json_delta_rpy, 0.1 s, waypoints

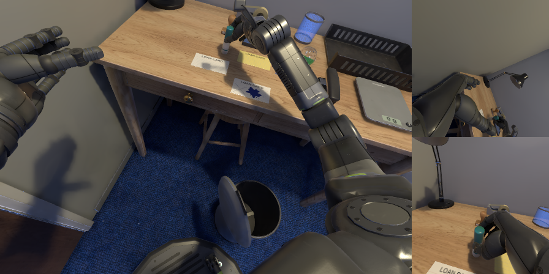R 694 -474 830, 60 18 -78, 63 -71 32, 21, tips 15 29 124, 21 66 125, 4 63 125, -12 59 122, -28 61 109. L 506 -23 994, 37 -93 4, -90 -35 24, 96, tips 15 12 123, 21 -106 124, 4 -106 125, -13 -107 122, -28 -104 102. Camera 192 -43 1178, 41 -36 -84, -49 -86 13

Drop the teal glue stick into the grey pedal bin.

{"right": {"position": {"x": -2.7, "y": 0.6, "z": 9.9}, "grip": 0.05, "thumb": {"thumb_x": 0.6, "thumb_y": 12.0, "thumb_z": -3.1}, "index": {"index_x": -0.1, "index_y": -6.0, "index_z": -1.4}, "middle": {"middle_x": 0.0, "middle_y": -2.8, "middle_z": -1.1}, "ring": {"ring_x": 0.0, "ring_y": 1.2, "ring_z": 0.0}, "little": {"little_x": 0.0, "little_y": 0.8, "little_z": 0.0}}, "left": {"position": {"x": -0.4, "y": 0.0, "z": 0.1}, "rotation": {"roll": -0.1, "pitch": -0.1, "yaw": 0.0}}}
